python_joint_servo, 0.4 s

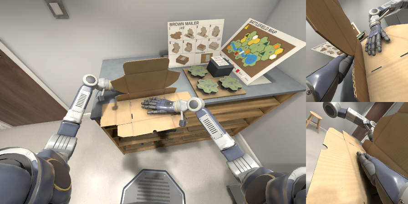R joints 44 35 -72 92 74 -60 -50, 460 2 806, 10 33 -94, 24 91 35, 29, tips 56 104 74, 27 142 98, 5 153 102, -18 144 99, -40 123 85. L joints 46 47 -52 73 90 -75 -66, 558 163 853, 15 -36 -92, -34 85 -39, 29, tips 55 -105 73, 27 -144 96, 5 -153 102, -18 -145 97, -40 -123 85. Torso joints 511. Base. Head 3 51. Camera 108 6 1366, 62 4 -78, 6 -100 0
right.servo_j([0.763, 0.605, -1.250, 1.611, 1.295, -1.055, -0.870])
right.gripper.move(0.029)
right.move_thumb(0.056, 0.104, 0.074)
right.move_index(0.027, 0.142, 0.098)
right.move_middle(0.005, 0.153, 0.102)
right.move_ring(-0.018, 0.144, 0.099)
right.move_little(-0.040, 0.123, 0.085)
left.servo_j([0.808, 0.813, -0.905, 1.268, 1.566, -1.306, -1.143])
left.gripper.move(0.029)
left.move_thumb(0.055, -0.105, 0.073)
left.move_index(0.027, -0.144, 0.096)
left.move_middle(0.005, -0.153, 0.102)
left.move_ring(-0.018, -0.145, 0.097)
left.move_little(-0.040, -0.123, 0.085)
torso.move(0.511)
base.move(0.000, 0.000, 0.000)
head.move(0.060, 0.898)

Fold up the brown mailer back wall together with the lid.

right.servo_j([0.746, 0.622, -1.256, 1.600, 1.273, -1.067, -0.838])
right.gripper.move(0.014)
right.move_thumb(0.056, 0.104, 0.075)
right.move_index(0.027, 0.142, 0.100)
right.move_middle(0.004, 0.145, 0.111)
right.move_ring(-0.018, 0.140, 0.102)
right.move_little(-0.040, 0.122, 0.085)
left.servo_j([0.854, 0.747, -0.950, 1.380, 1.489, -1.309, -1.088])
left.gripper.move(0.032)
left.move_thumb(0.061, -0.102, 0.073)
left.move_index(0.027, -0.144, 0.097)
left.move_ring(-0.018, -0.145, 0.098)
